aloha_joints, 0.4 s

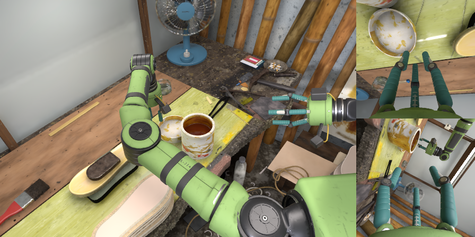R joints 90 47 -83 137 -133 33 -94, 416 60 203, 40 87 -29, -67 50 56, 68. L joints 100 52 -95 58 96 -95 68, 555 423 78, 1 -3 -100, -88 48 -2, 33. Torso joints 369. Camera -149 359 754, 72 -2 -70, -7 -100 -5
[1.752, 0.908, -1.661, 1.020, 1.672, -1.664, 1.186, 0.33, 1.570, 0.822, -1.445, 2.392, -2.314, 0.580, -1.639, 0.67, 0.369]

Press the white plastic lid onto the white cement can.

[1.753, 0.866, -1.670, 1.001, 1.643, -1.669, 1.180, 0.33, 1.194, 0.849, -1.287, 2.408, -2.698, 0.349, -1.678, 0.64, 0.368]
